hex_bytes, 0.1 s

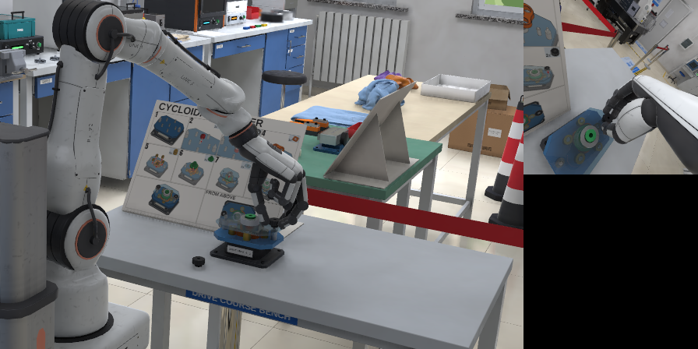R 74 614 1826, 0 100 0, 100 0 0, 18, tips 20 46 176, 34 86 178, 9 85 177, -14 61 80, -31 59 73. Base. Camera 1565, 2 27 96, 100 -7 0

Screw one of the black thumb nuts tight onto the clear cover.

8058008008048168B4FA1800800800800800800800800800800800800800800800800800800
